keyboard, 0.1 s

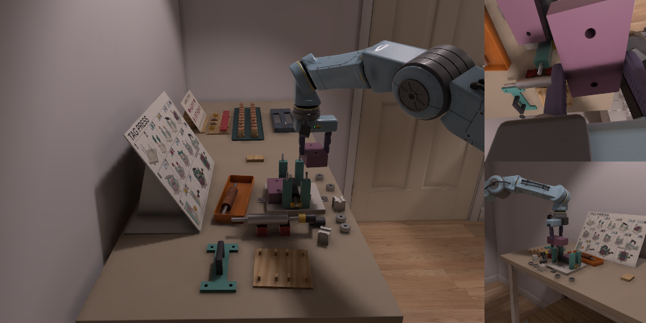R 152 362 877, 0 100 2, 100 0 5, 53. Base. Camera 529, -1 41 91, 100 3 0

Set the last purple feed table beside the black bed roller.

> a1 f16 w5 e1 x9
